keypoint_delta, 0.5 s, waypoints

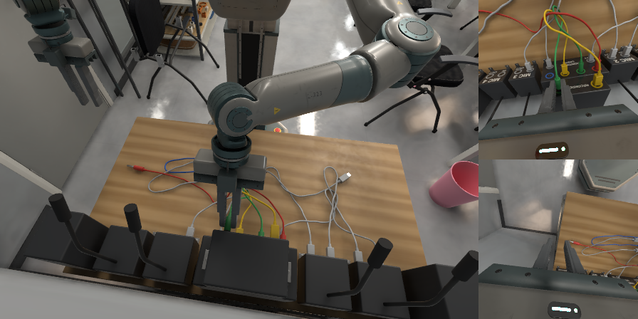R -421 489 496, -2 99 -17, 99 0 -13, 30. L -24 516 161, -5 92 -40, 99 -1 -14, 13. Base. Camera 693, 0 85 52, 100 0 0

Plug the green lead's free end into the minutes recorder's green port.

R500500500500501499500501500 L497500485487500499513500496 B500500500
